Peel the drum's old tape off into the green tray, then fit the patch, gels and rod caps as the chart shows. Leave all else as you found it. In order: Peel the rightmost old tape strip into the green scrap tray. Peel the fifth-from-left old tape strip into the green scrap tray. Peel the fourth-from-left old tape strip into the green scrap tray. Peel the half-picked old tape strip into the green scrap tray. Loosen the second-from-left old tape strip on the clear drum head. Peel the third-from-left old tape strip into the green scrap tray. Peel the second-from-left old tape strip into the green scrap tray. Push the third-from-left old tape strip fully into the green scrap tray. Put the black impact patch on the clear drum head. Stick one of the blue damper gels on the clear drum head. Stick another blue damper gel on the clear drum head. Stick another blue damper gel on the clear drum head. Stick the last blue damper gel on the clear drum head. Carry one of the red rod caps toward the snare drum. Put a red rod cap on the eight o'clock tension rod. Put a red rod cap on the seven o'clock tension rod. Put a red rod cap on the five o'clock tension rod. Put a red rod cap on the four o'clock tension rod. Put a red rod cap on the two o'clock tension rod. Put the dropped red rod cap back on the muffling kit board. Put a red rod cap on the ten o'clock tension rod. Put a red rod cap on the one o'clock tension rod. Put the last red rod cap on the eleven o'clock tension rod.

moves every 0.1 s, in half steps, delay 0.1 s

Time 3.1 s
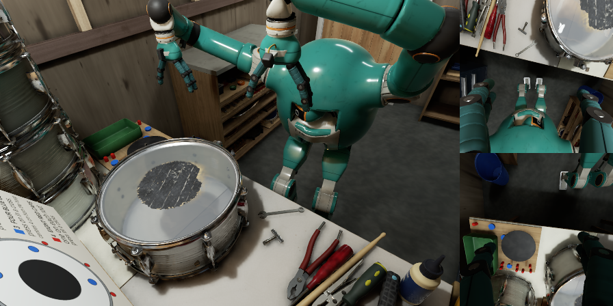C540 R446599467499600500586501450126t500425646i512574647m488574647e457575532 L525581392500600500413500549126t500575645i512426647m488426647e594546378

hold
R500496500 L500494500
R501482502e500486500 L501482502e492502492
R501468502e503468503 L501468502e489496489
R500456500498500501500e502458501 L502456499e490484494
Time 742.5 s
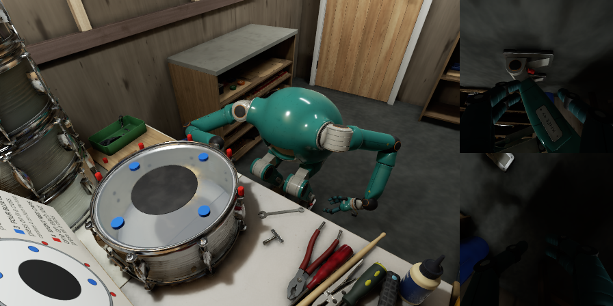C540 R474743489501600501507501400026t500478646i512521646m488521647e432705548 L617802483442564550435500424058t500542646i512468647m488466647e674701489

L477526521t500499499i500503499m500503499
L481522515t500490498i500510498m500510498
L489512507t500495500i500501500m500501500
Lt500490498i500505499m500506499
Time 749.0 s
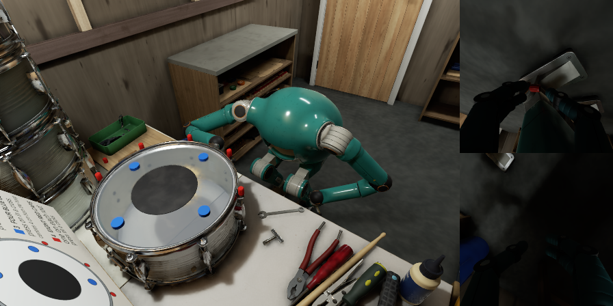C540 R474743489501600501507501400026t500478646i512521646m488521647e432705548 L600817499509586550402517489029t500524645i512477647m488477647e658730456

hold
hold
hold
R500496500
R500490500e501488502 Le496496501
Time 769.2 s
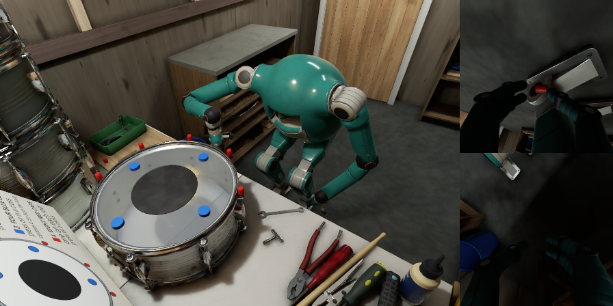C540 R474706489501600501507501400026t500478646i512521646m488521647e438663553 L607820502510586551402518489030t500525645i512477647m488477647e643708470

L510500506
L507500502
hold
L500500500
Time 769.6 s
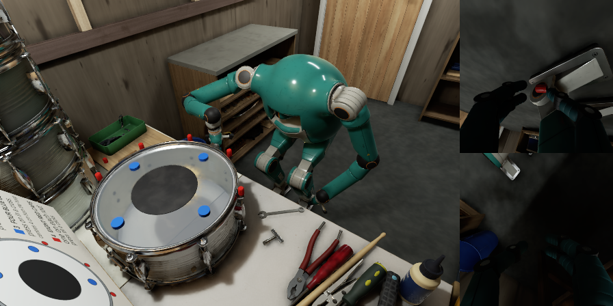C540 R474706489501600501507501400026t500478646i512521646m488521647e438663553 L609820503510586551402518489030t500525645i512477647m488477647e644707471

hold
hold
Le500500515
L501500502e500500531
Le499500540
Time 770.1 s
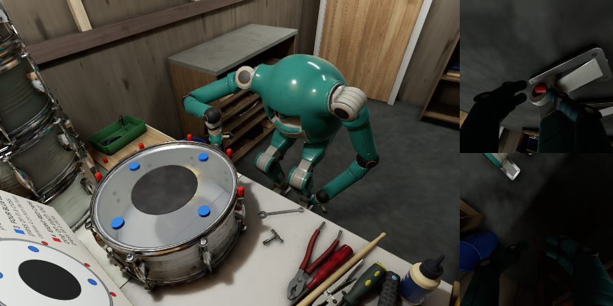C540 R474706489501600501507501400026t500478646i512521646m488521647e438663553 L609820503509586551402517489030t500525645i512477647m488477647e644707472

L502500501e497498540
L502498501e495498541
L505500503e496498532
L508502506e498500521
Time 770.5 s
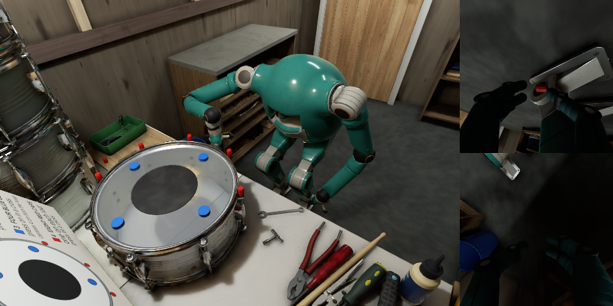C540 R474706489501600501507501400026t500478646i512521646m488521647e438663553 L609820503509586550402517488030t500525645i512477647m488477647e644707481

L508502506e500498515
L508500508e503498510
L508500506
L505500503
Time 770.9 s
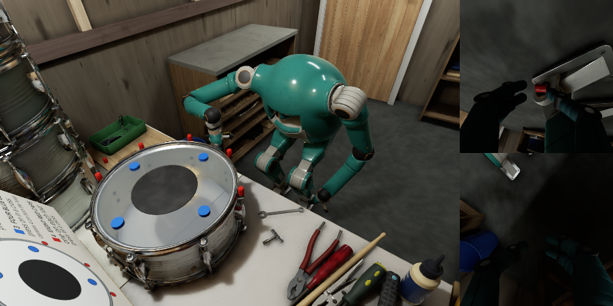C540 R474706489501600501507501400026t500478646i512521646m488521647e438663553 L611820505509586550402517488030t500525645i512477647m488477647e644706485

L502500501
hold
hold
hold
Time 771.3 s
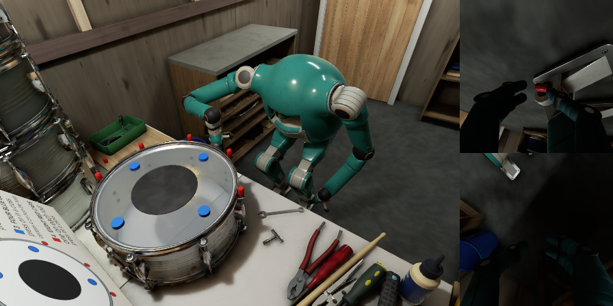C540 R474706489501600501507501400026t500478646i512521646m488521647e438663553 L611820505509586550402517489030t500525645i512477647m488477647e644706485

L502500499502500499500
L506498500
L511498501
L511500503
L509500504
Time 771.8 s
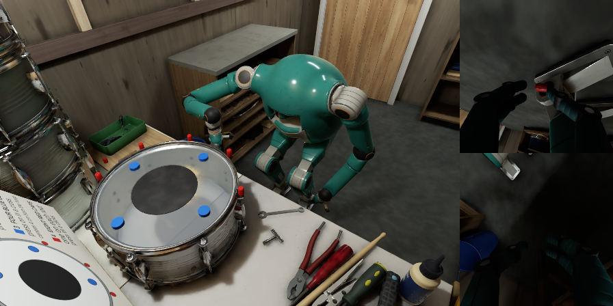C540 R474706489501600501507501400026t500478646i512521646m488521647e438663553 L613820505510586551402518489030t500525645i512477647m488477647e645706484

L511500503
L511500503
L512500505
L512500505
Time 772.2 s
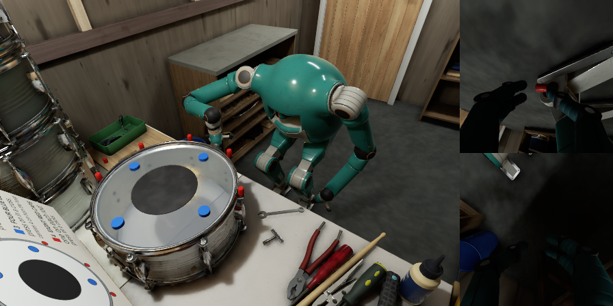C540 R474706489501600501507501400026t500478646i512521646m488521647e438663553 L615820506510586551402518489030t500525645i512477647m488477647e646705485

L511500503
L511500503
L511500503
hold
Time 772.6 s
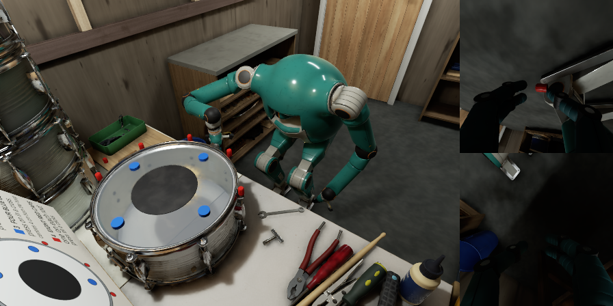C540 R474706489501600501507501400026t500478646i512521646m488521647e438663553 L618820507510586551402518489030t500525645i512477647m488477647e647704485

L502500499
hold
hold
hold
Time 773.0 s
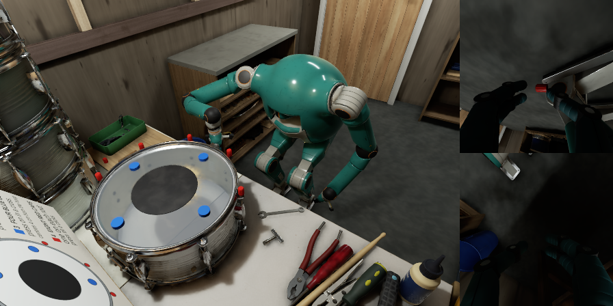C540 R474706489501600501507501400026t500478646i512521646m488521647e438663553 L619820507510586551402518489030t500525645i512477647m488477647e648704485

L500500500500498500500
L500500500502494499500
L501500502502488499500
L499500502501480502500
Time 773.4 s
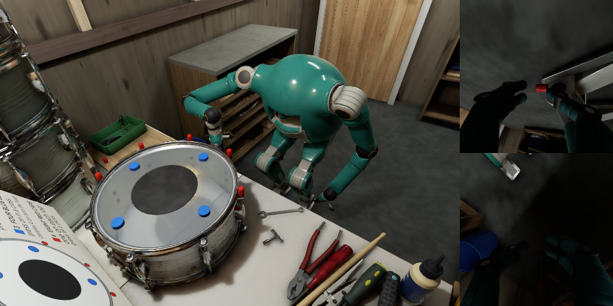C540 R474706489501600501507501400026t500478646i512521646m488521647e438663553 L619820507507585552403518484030t500525645i512477647m488477647e648704485

L497498505501474502500
L497498505501470502500
L497500505501466502500
L497500505501466502500
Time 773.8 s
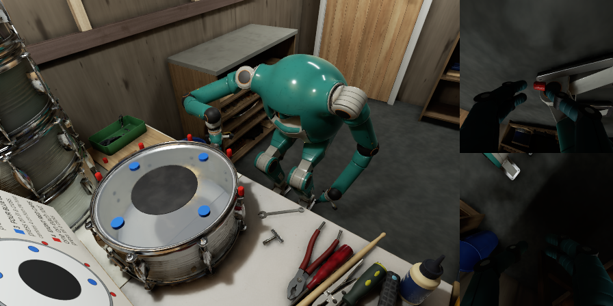C540 R474706489501600501507501400026t500478646i512521646m488521647e438663553 L618820507494585553409517463030t500525645i512477647m488477647e650702488

L498498507499466502500
L497498505499466502500
L499500504501468502500
L497500505501476502500
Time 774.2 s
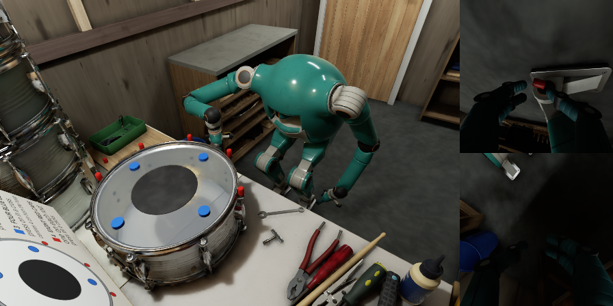C540 R474706489501600501507501400026t500478646i512521646m488521647e438663553 L617820508480585550421516441030t500525645i512477647m488477647e651700492

L499500504501482502500
L499502502
L498504501498496501500
L498504501
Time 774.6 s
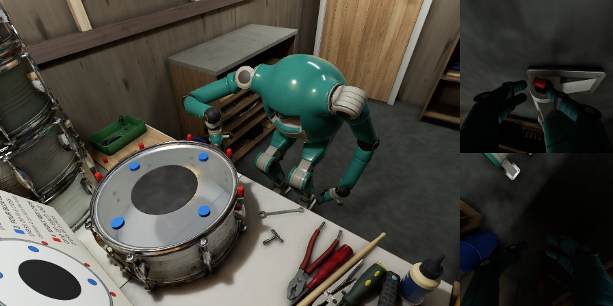C540 R474706489501600501507501400026t500478646i512521646m488521647e438663553 L616820509475584547426515435030t500525645i512477647m488477647e651700494

L500502500500500500500
hold
hold
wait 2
R500508500e499508498 L502498499e503502510
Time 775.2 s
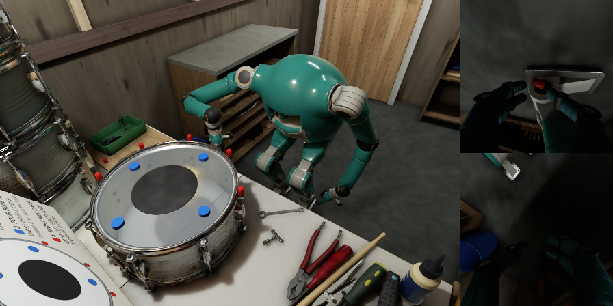C540 R474706489501600501507501400026t500478646i512521646m488521647e438663553 L616820509475584547426515435030t500525645i512477647m488477647e651700494

R500518500e498520499 Le509504512
R500526500e495528497 L500500500e517506510
R500526500e495530495 Le519508507
R500522500e495528495 L499500498e517508508
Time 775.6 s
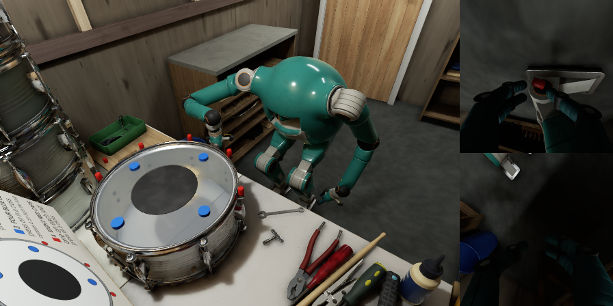C540 R474710489501600501507501400026t500478646i512521646m488521647e437666553 L616820509475584547426515435030t500525645i512477647m488477647e653701496

R500514500e495520495 L501502498e510506506
Le504502501
L500500500
hold
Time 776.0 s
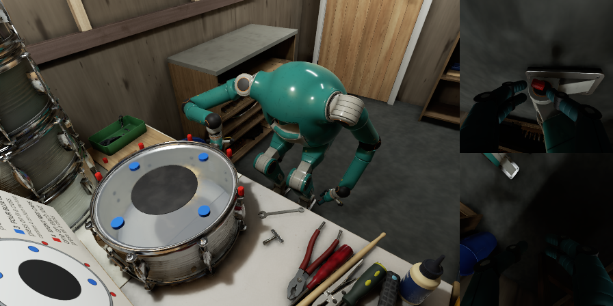C540 R474713489501600501507501400026t500478646i512521646m488521647e436671552 L616820508475584547426515435030t500525645i512477647m488477647e656702497

hold
hold
hold
hold
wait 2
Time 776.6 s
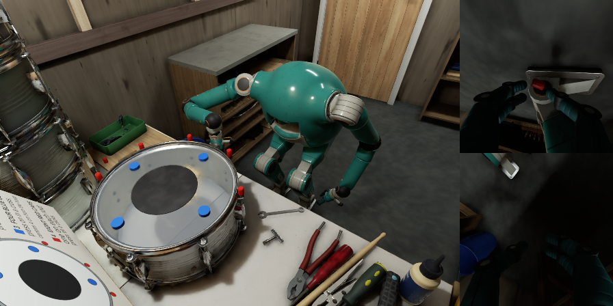C540 R474713489501600501507501400026t500478646i512521646m488521647e437671552 L616820509475584548426515435030t500525645i512477647m488477647e655702497

hold
hold
L500498500504500501500
L501494498509500502500
L502492493514498505500
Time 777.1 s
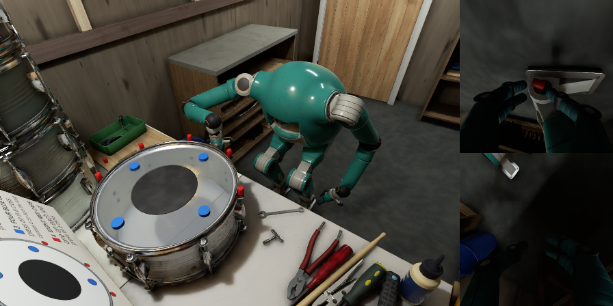C540 R474713489501600501507501400026t500478646i512521646m488521647e437671552 L616820509475584549426515435030t500525645i512477647m488477647e655702496

L502490491516496506500
L502490491518496505500
L502490493520498505500
L500492494516498506500
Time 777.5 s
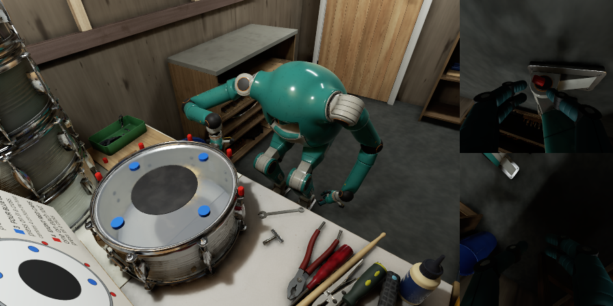C540 R474713489501600501507501400026t500478646i512521646m488521647e437671552 L617818507471577557427521435030t500525645i512477647m488477647e656703491

L500494494511498503500
hold
hold
L501500502501500502500
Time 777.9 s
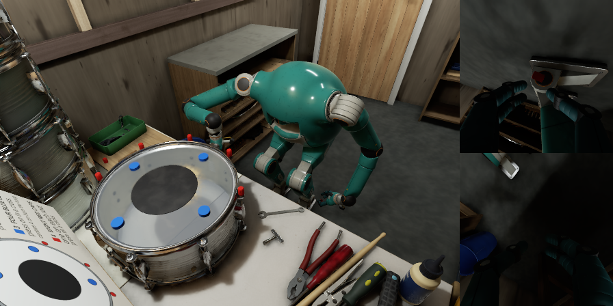C540 R474713489501600501507501400026t500478646i512521646m488521647e437671552 L617817506469571564427525437030t500525645i512477647m488477647e655705488

hold
L500500500500500500500
hold
hold
R500504500
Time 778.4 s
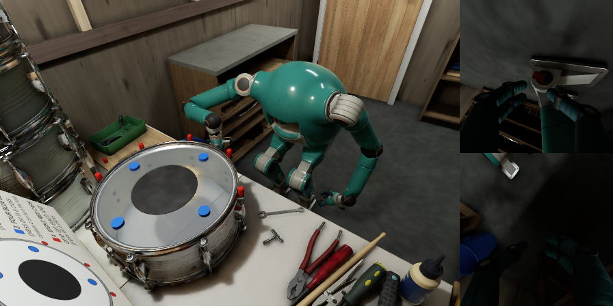C540 R474713489501600501507501400026t500478646i512521646m488521647e437671552 L617817506469570564426524437030t500525645i512477647m488477647e655705488

R500512500e498512499 L502498499e509502504
R500518500e497522497 Le516504506
R500522500e495528495 Le518506505
R500526500e494530493 L499500498e518506505
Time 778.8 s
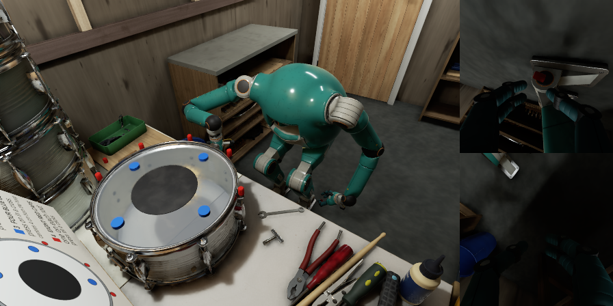C540 R474716489501600501507501400026t500478646i512521646m488521647e436673552 L617816506469570564426525437030t500525645i512477647m488477647e656706488

R500532500e492536494 Le521508507
R500536500e492540492 L499500498e522508506
R500538500e492544492 L501500498500500500500e522508504
R499540498e492544492 Le520506505
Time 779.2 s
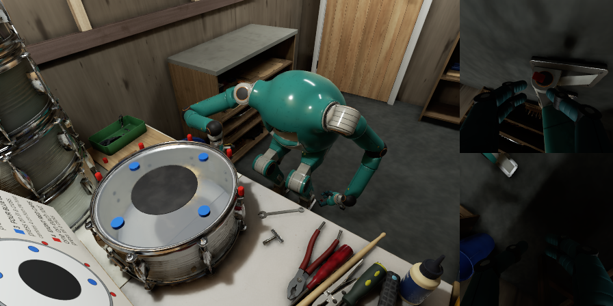C540 R474725489501600501507501400026t500478646i512521646m488521647e434684550 L617816506469570564427525437030t500525645i512477647m488477647e662708490

R499540498e492544492 Le518508503
R500538500e492542492 L500500500500500500500e518508503
R501536502e492540494 Le515506502
R500534500e495536495 L500502500e511506503
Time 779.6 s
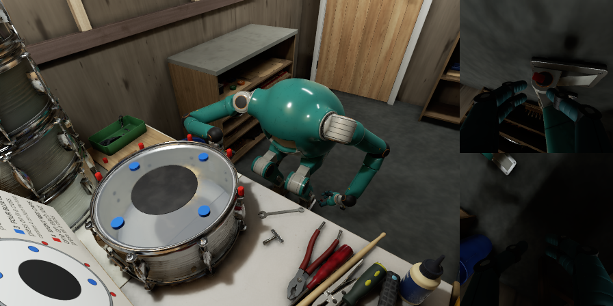C540 R474732489501600501507501400026t500478646i512521646m488521647e433691549 L617816506469570564427525437030t500525645i512477647m488477647e665709490

R500530500e495530495 L500502500500500500500e509506502
R500526500e495524497 Le506504500
R500522500e498518499 Le504502501
R500516500e498512501
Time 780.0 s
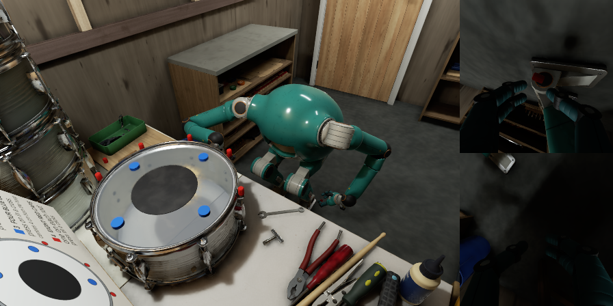C540 R474739489501600501507501400026t500478646i512521646m488521647e431698548 L617816506469570564427525437030t500525645i512477647m488477647e667711490

R500510500e500508500 L502502499
hold
hold
hold
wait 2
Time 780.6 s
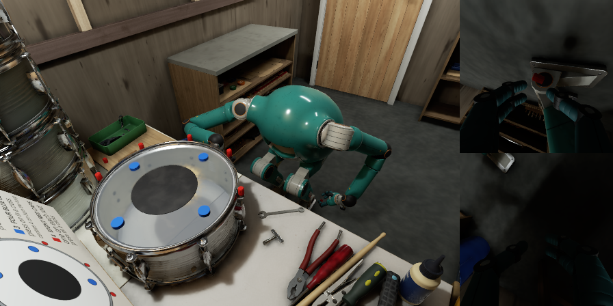C540 R474740489501600501507501400026t500478646i512521646m488521647e431699548 L617816506469570564427525437030t500525645i512477647m488477647e667711490

hold
L501502502503500503500
L501504502507500509500
L501508502512502515500
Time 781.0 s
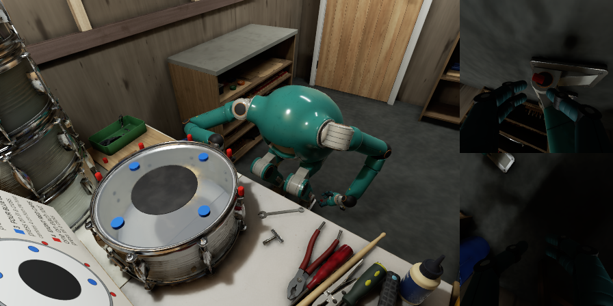C540 R474740489501600501507501400026t500478646i512521646m488521647e431699548 L617817507467569565426524437030t500525645i512477647m488477647e667711490

L501510502518502520500
L500508500518502520500
L500508500515500519500
L498506501512500513500
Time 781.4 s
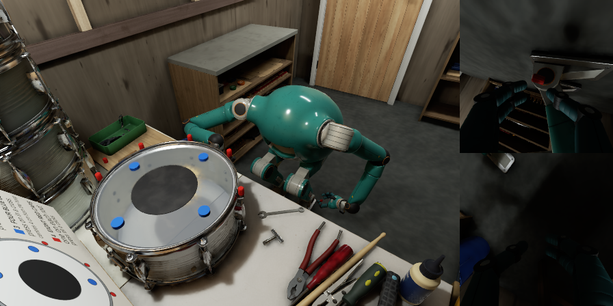C540 R474740489501600501507501400026t500478646i512521646m488521647e431699548 L618818507460555573422521441030t500525645i512477647m488477647e665717485

L499506502508500506500
L499506502503500503500
L499508502
L499508502
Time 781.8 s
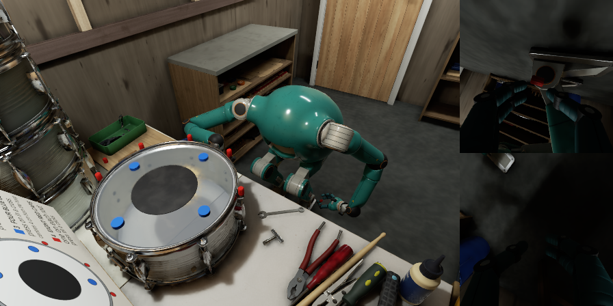C540 R474740489501600501507501400026t500478646i512521646m488521647e431699548 L617820507457550576421520442030t500525645i512477647m488477647e663721483

L499508502
hold
hold
hold
L501500502e494502516
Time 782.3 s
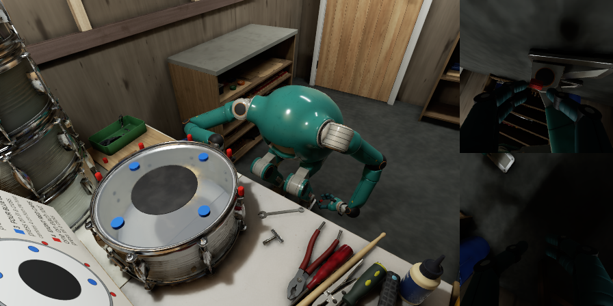C540 R474740489501600501507501400026t500478646i512521646m488521647e431699548 L617821508457550576421520442030t500525645i512477647m488477647e662722483

Le481506538
L499498502e471510554
L501498504502500499500e465512553
Le460514550
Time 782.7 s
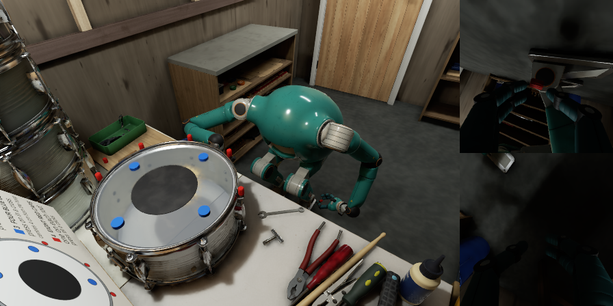C540 R474740489501600501507501400026t500478646i512521646m488521647e431700548 L617821508457550575421520442030t500525645i512477647m488477647e656724493

L499500502e456516545
L499500502e453516542
L499498504e451516540
L499498504502500499500e449518535
